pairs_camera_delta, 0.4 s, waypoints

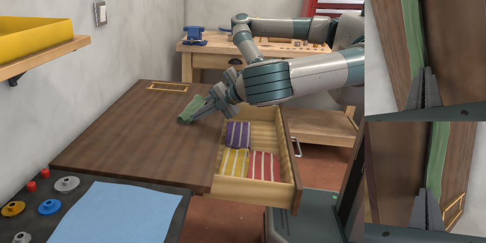R 117 -100 1323, -77 46 44, -56 -81 -14, 2. L 49 -20 1157, -74 40 54, 57 80 19, 3. Base. Camera 1333, 1 -89 -45

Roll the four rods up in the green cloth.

R: position x=-1 y=-1 z=-1 rotation rx=-0.2 ry=+0.0 rz=+0.0 grip=+15 | L: position x=-1 y=-1 z=+0 rotation rx=+0.0 ry=+0.0 rz=+0.0 grip=+14 | base forward=+0 left=+0 turn_left=+0.0
